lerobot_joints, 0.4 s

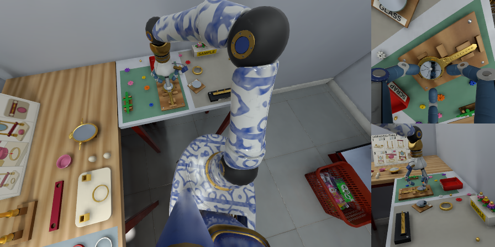R joints -13 29 36 94 -19 64 -86, 424 304 51, 0 -1 -100, -77 63 -1, 54, tips 0 -35 137, 30 18 137, -31 17 137. Torso joints 429. Camera -2 159 579, 39 5 -92, 13 -99 0
{"j1.pos": -13.3, "j2.pos": 29.2, "j3.pos": 36.3, "j4.pos": 94.0, "j5.pos": -19.3, "j6.pos": 63.6, "j7.pos": -85.7, "grip.pos": 38, "thumb_x.pos": 0.0, "thumb_y.pos": -35.5, "thumb_z.pos": 137.3, "index_x.pos": 30.2, "index_y.pos": 17.8, "index_z.pos": 136.7, "middle_x.pos": -30.5, "middle_y.pos": 17.5, "middle_z.pos": 136.7, "t1.pos": 428.9}

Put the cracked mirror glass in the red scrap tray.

{"j1.pos": -13.5, "j2.pos": 30.2, "j3.pos": 35.8, "j4.pos": 95.3, "j5.pos": -20.0, "j6.pos": 61.5, "j7.pos": -85.2, "grip.pos": 39, "thumb_x.pos": 0.0, "thumb_y.pos": -36.0, "thumb_z.pos": 138.0, "index_x.pos": 30.1, "index_y.pos": 17.7, "index_z.pos": 136.1, "middle_x.pos": -31.3, "middle_y.pos": 17.7, "middle_z.pos": 137.0, "t1.pos": 428.9}
